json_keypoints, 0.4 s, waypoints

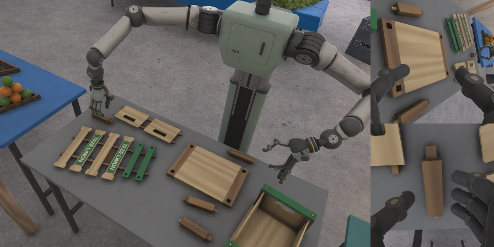R 502 -588 885, 0 0 -100, 100 2 0, 43, tips 0 -30 144, 23 31 146, 0 31 146, -23 30 146. L 464 268 1011, 49 -74 -46, -24 -62 75, 55, tips 0 37 145, 23 -101 130, 0 -35 147, -23 -101 130. Base. Camera 1241 265 1827, -65 -32 -69, -49 87 6
{"right": {"points": [502.1, -587.7, 1005.2, 470.0, -588.5, 885.3, 533.3, -587.3, 885.1], "thumb": [0.0, -30.3, 144.1], "index": [23.0, 30.7, 146.2], "middle": [0.0, 30.7, 146.2], "ring": [-23.0, 30.4, 146.2]}, "left": {"points": [405.7, 356.8, 1066.8, 455.2, 244.6, 1039.1, 472.9, 291.0, 983.4], "thumb": [0.0, 37.3, 145.0], "index": [23.0, -101.4, 130.3], "middle": [0.0, -35.1, 146.6], "ring": [-23.0, -101.4, 130.3]}, "base": [0.0, 0.0, 0.000]}

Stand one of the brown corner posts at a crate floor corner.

{"right": {"points": [503.1, -588.7, 941.6, 470.6, -589.5, 821.7, 534.9, -588.3, 821.5], "thumb": [0.0, -32.2, 144.9], "index": [23.0, 30.0, 147.0], "middle": [0.0, 30.0, 147.0], "ring": [-23.0, 30.8, 147.0]}, "left": {"points": [405.7, 356.9, 1066.7, 455.2, 244.9, 1038.9, 472.8, 290.8, 983.6], "thumb": [0.0, 36.9, 145.0], "index": [23.0, -103.4, 129.0], "middle": [0.0, -34.6, 146.9], "ring": [-23.0, -103.4, 129.0]}, "base": [0.1, 0.2, 0.000]}
